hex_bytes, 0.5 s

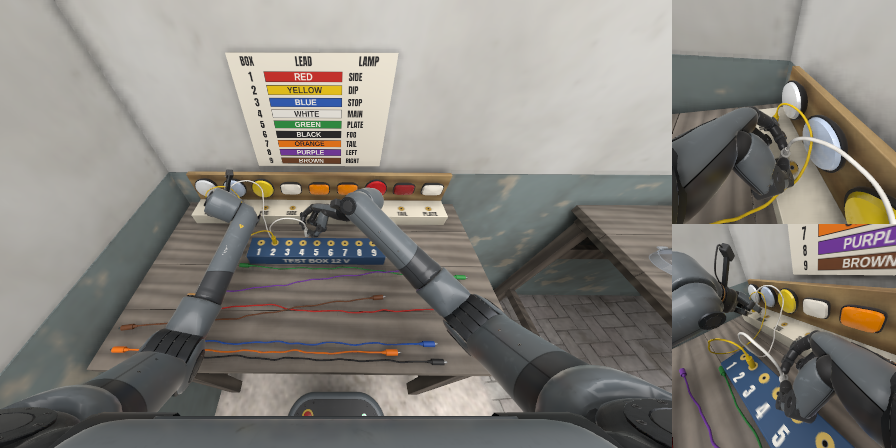R -92 542 444, -58 71 -40, -49 8 87, 0, tips 16 36 107, 25 59 110, 6 45 62, -14 43 55. L -366 547 576, 17 72 68, 99 -14 -10, 1, tips 17 -34 108, 25 -58 109, 6 -45 63, -14 -43 57. Base. Head 0 49. Camera 630, 0 75 66, 100 0 0

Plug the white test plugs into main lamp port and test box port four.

8437E08DD827821820FFF80080080080080080080080080080080080084981E8F18007F27FDFF38008008008007FA80C800800800800800800800800800800800
